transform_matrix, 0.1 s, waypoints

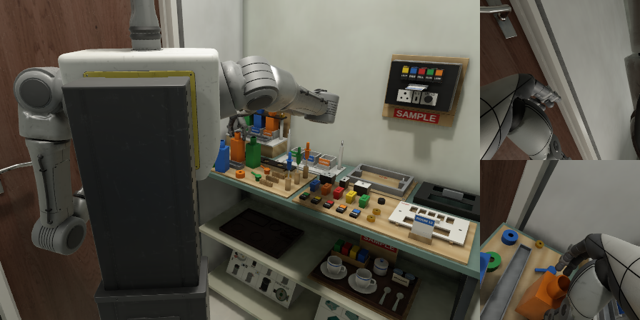R 714 -230 133, 0 0 -100, 80 60 0, 61, tips 12 12 134, 25 89 135, 7 90 135, -11 44 71. L 204 318 441, -28 33 90, 0 -94 35, 104, tips 9 10 133, 25 -112 135, 6 -113 135, -11 -113 131. Base. Camera -701 -161 612, 92 -5 -39, -6 -100 0
right matrix: -0.602 0.798 -0.002 0.714 0.798 0.602 0.002 -0.230 0.003 0.000 -1.000 0.133; gripper: 0.061; thumb: 0.012 0.012 0.134; index: 0.025 0.089 0.135; middle: 0.007 0.090 0.135; ring: -0.011 0.044 0.071
left matrix: -0.959 0.003 -0.284 0.204 -0.102 -0.937 0.334 0.318 -0.265 0.349 0.899 0.441; gripper: 0.104; thumb: 0.009 0.010 0.133; index: 0.025 -0.112 0.135; middle: 0.006 -0.113 0.135; ring: -0.011 -0.113 0.131
base: 0.000 0.000 0.000

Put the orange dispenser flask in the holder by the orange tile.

right matrix: -0.598 0.802 -0.005 0.714 0.802 0.598 -0.004 -0.230 -0.001 -0.006 -1.000 0.113; gripper: 0.049; thumb: 0.013 0.018 0.134; index: 0.025 0.083 0.135; middle: 0.007 0.085 0.135
left matrix: -0.959 0.003 -0.284 0.204 -0.102 -0.937 0.334 0.317 -0.265 0.349 0.899 0.441
